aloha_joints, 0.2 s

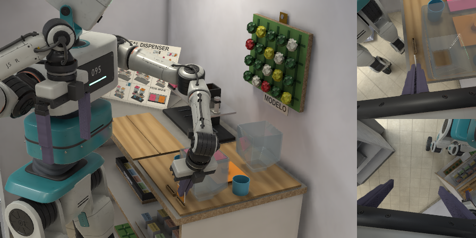R joints 153 74 -115 118 123 -113 47, 301 -345 380, 0 0 -100, 0 100 0, 128. L joints 82 0 -104 61 101 -101 21, 412 59 65, -38 32 -87, 64 76 0, 2. Torso joints 395. Base. Camera 969 -1176 908, -39 83 -40, 90 43 2
[1.439, 0.001, -1.822, 1.066, 1.767, -1.770, 0.372, 0.01, 2.678, 1.283, -2.014, 2.057, 2.143, -1.979, 0.827, 1.00, 0.395, 0.000, 0.000, 0.000]

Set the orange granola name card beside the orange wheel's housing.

[1.515, 0.022, -1.788, 1.118, 1.823, -1.832, 0.402, 0.00, 2.677, 1.286, -2.015, 2.060, 2.141, -1.977, 0.827, 1.00, 0.396, 0.000, 0.000, 0.000]
